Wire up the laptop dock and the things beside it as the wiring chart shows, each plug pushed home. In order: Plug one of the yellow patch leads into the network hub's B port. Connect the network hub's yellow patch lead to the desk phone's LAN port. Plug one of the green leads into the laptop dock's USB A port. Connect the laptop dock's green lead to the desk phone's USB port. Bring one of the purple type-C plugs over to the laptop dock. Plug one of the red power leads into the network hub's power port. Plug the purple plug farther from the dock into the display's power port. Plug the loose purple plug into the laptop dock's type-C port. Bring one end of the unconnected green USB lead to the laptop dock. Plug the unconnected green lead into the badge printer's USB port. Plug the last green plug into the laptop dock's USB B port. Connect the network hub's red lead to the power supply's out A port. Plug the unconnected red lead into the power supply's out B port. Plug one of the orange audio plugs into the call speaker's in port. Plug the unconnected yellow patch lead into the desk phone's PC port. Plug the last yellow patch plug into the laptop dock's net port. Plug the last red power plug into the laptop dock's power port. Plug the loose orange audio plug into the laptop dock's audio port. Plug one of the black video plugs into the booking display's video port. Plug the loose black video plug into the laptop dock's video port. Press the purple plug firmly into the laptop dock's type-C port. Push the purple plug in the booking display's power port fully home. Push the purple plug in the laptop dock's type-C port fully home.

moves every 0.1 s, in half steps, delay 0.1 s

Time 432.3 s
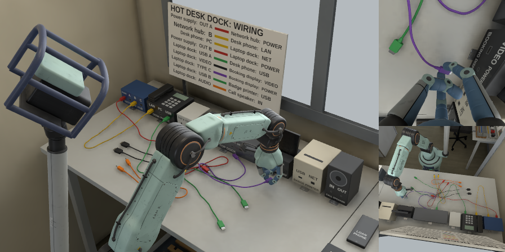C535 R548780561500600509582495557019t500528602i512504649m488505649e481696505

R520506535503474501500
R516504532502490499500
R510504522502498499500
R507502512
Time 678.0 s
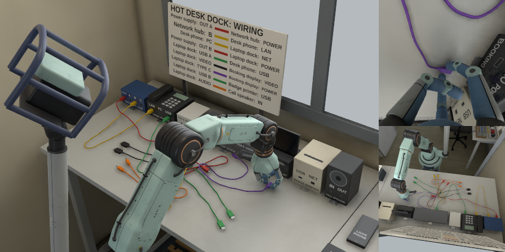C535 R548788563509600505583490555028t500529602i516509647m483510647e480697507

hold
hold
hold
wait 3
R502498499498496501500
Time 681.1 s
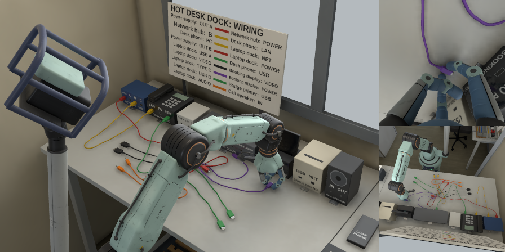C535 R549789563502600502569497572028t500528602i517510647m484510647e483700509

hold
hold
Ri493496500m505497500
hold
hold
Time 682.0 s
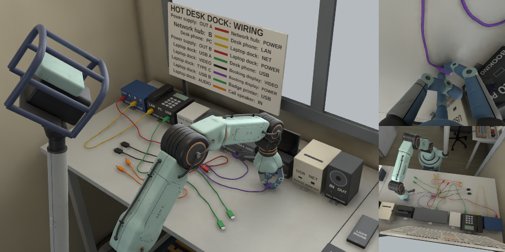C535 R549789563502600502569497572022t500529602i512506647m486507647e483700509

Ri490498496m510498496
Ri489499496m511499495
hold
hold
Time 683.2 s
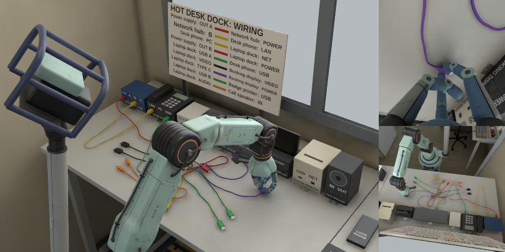C535 R542787556502600501577497563021t500528602i511505647m487506647e478693504

R474498471500528500500
R475498473500528500500
R477498472498528501500
R477496472498526501500
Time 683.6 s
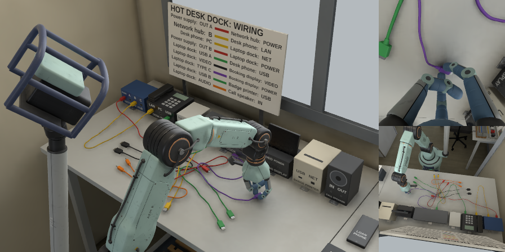C535 R536787549502600502589498545021t500529602i511505647m487506647e473689500

R477498472500520500500
R480498477500514500500
R486498485498510501500
R491500492
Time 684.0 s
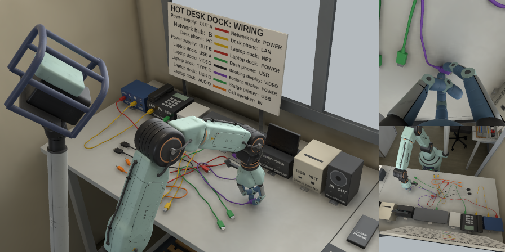C535 R532786544502600501595497530020t500528602i511505647m487506647e468685496

R495500496500502500500
hold
hold
hold
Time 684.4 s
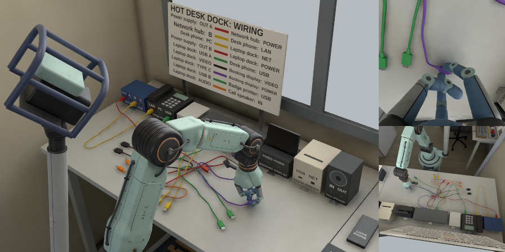C535 R530786542502600500596498528021t500529602i511505647m487506647e467684495

hold
R499496498
R496492498
R493486495
R488482491500502500500
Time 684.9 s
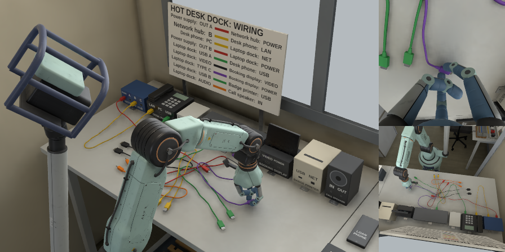C535 R530785542502600500596498528020t500528602i511505647m487506647e467684495

R482482485500504500500
R477486481500506500500
R475492480500506500500
R475496480500506500500
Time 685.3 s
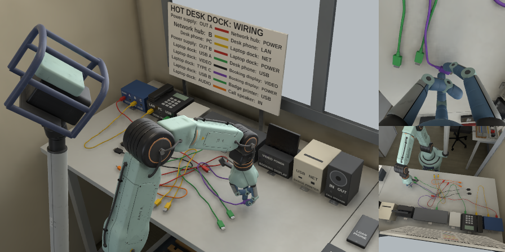C535 R525782538502600501597498525021t500529602i511505647m487506647e462682492

R474500478498506501500
R474504478499506503500
R478508483501506502500
R485512486
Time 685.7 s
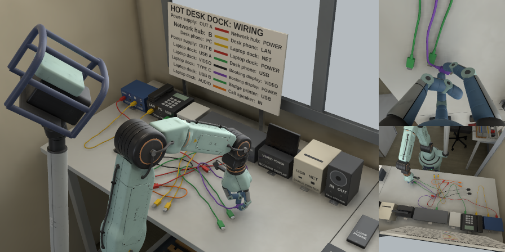C535 R520782534502600501598498520021t500529602i511505647m487506647e458679488

R491510492
R495508496
hold
hold
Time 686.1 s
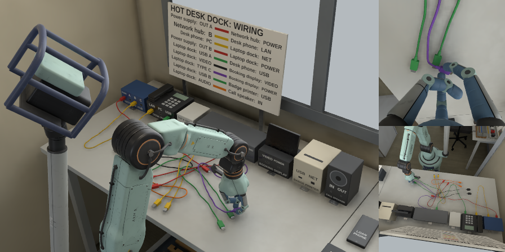C535 R518784532502600501598498519021t500528602i511505647m487506647e456679487

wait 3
R500502500498500501500
R501504502497502502500
R502506503491504505500
R501506502487504510500
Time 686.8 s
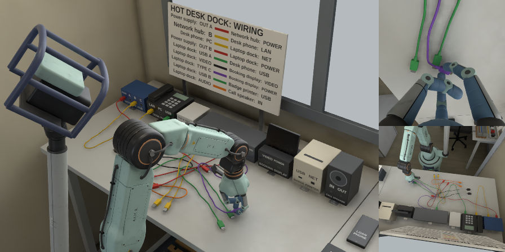C535 R518785532501600499598499519021t500528602i511505647m487506647e457679488

R501508502485504511500
R501506502487504510500
R501504502492504507500
R501504502
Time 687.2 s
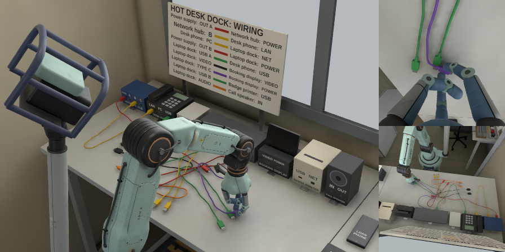C535 R518786533493599490598508515021t500528602i511505647m487506647e463682492

hold
hold
hold
hold
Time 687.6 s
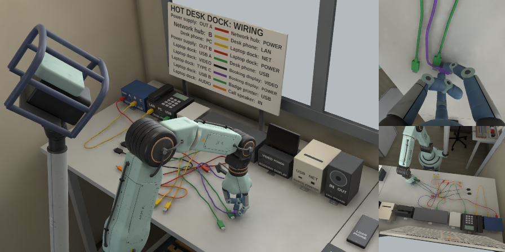C535 R518786533492599488599510514021t500529602i511505647m487506647e464682493

Ri508505500m494503500
Ri512507500m491505500
Ri511506499m490506500
Ri506503500m496502500
Ri498500500m502499500
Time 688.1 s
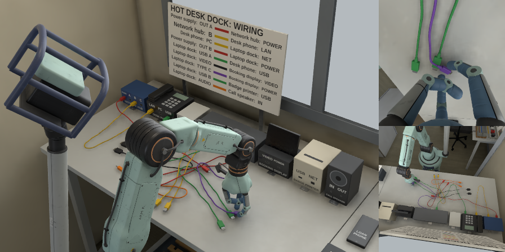C535 R518786533492599488599510514033t500528602i520510647m480511647e464682493

Ri496498500m505498500
Ri496498500
Ri497499500
hold
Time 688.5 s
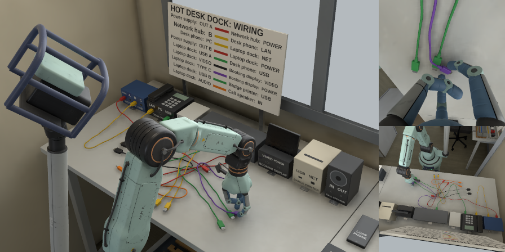C535 R518786533492599489599510514030t500529602i518510647m482510647e464682493

Rm501500500
hold
hold
hold
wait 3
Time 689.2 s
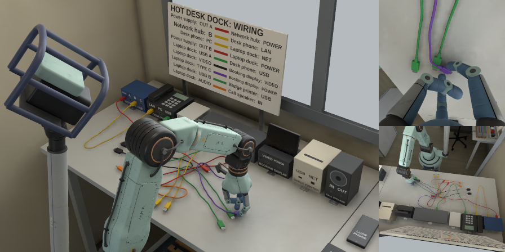C535 R518786533492599489599510514028t500528602i516510647m483510647e464682493

hold
R499502498
R499504498502504496500
R498504497508510491500
R497504495512514488500
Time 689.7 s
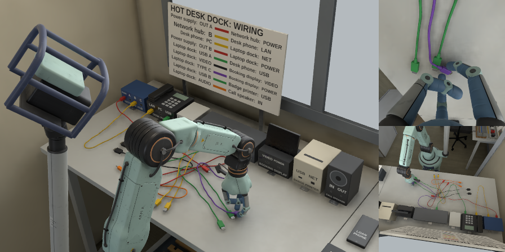C535 R518787533494599490599507512028t500529602i516510647m483510647e463682493

R497506495512514488500
R498506497512514488500
R499504498508510493500
hold
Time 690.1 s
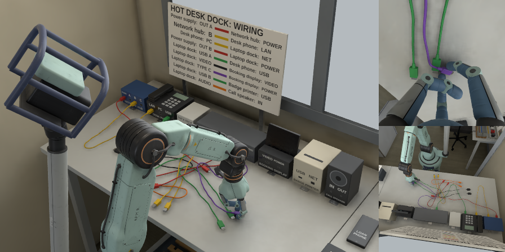C535 R518788532502600499600498502028t500528602i516510647m483510647e458680489

R500502500502500499500
hold
hold
hold
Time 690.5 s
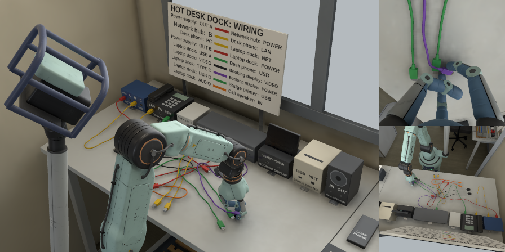C535 R518789532503600500600497501028t500529602i516510647m483510647e458679488

hold
hold
R499498503
hold
hold
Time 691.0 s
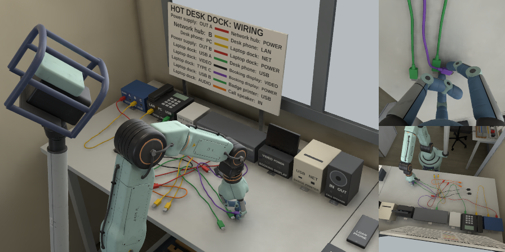C535 R518788532503600500600497501028t500529602i516510647m483510647e458679488

hold
hold
Ri492495500m506496500
hold
hold
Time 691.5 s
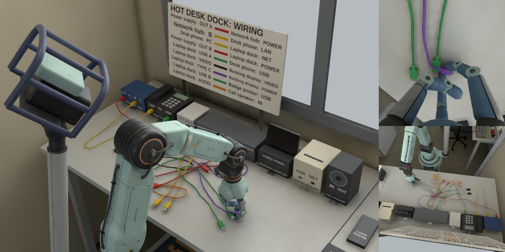C535 R518788532503600500600497501026t500528602i515509647m485509647e458679488

Ri493497498m506497499
Ri490497496m509497497
Ri488496494m513497495
Ri486497493m515498494
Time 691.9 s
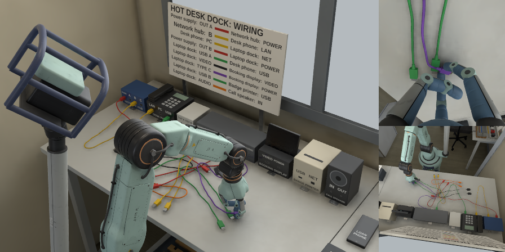C535 R518788532503600500600497501021t500528602i511505648m486506648e458679488

Ri484497492m517498492
Ri482498491m519499491
hold
hold
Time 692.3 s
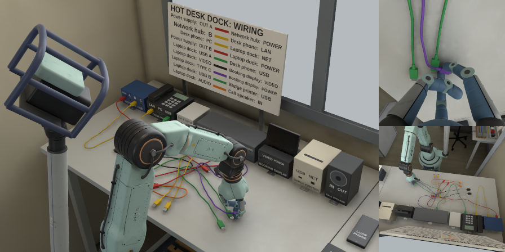C535 R518788532503600500600497501020t500528602i511504647m488505648e458679488

R500496500
R500490500
R500486500
R500486500
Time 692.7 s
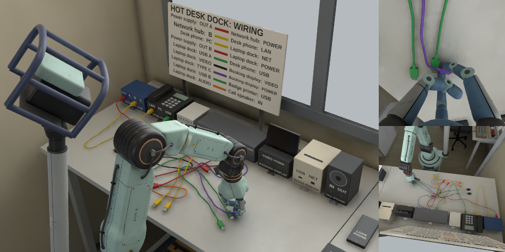C535 R517787532503600500600497501020t500528602i511504647m488506648e457679488

R500492500
hold
R500500500
hold
hold
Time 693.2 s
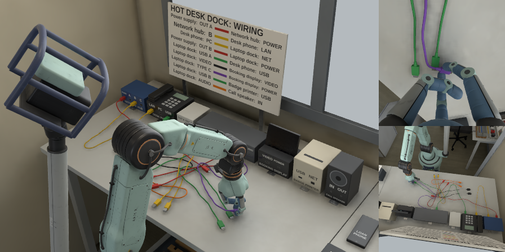C535 R518785532503600500600497501020t500529602i511504647m488506648e456679487

hold
R501496502
R502490503
R508484509
R516482516
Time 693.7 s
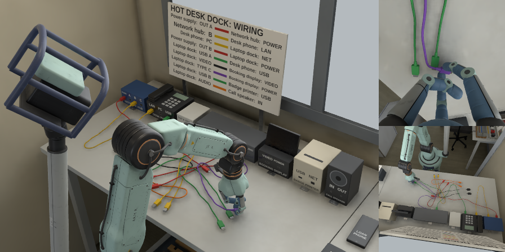C535 R518784533503600500600497501020t500528602i511504647m488506648e456679487

R526484524499498498500
R533486532499494498500
R535492535501488497500
R536496537502480496500
